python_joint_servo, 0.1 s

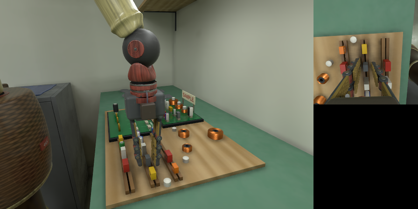R joints 22 28 31 92 0 29 62, 549 -211 49, -1 0 -100, -100 -9 1, 30. Torso joints 263. Camera 511 -604 325, 16 94 -31, 98 -18 -4
arm.servo_j([0.389, 0.489, 0.545, 1.597, 0.006, 0.513, 1.088])
arm.gripper.move(0.030)
torso.move(0.263)

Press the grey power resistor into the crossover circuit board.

arm.servo_j([0.389, 0.488, 0.546, 1.598, 0.006, 0.511, 1.088])
arm.gripper.move(0.000)
